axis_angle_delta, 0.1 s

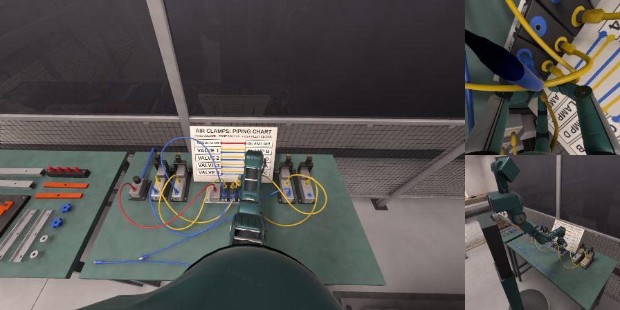R 567 41 82, 42 9 -90, 88 19 43, 16, tips 0 -8 145, 17 10 152, -18 10 153. Base. Head 13 51. Camera 98 17 868, 62 14 -77, 22 -97 0

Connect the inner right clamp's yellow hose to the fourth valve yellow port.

position: 0.1 -0.1 -0.7; rotation: -0.31 0.95 -0.09 0.5; gripper: 3.7; thumb: 0.0 -2.8 1.2; index: 0.6 0.3 0.1; middle: 0.1 -0.1 0.0
base: 0.0 0.0 0.0
head: 0.1 0.0
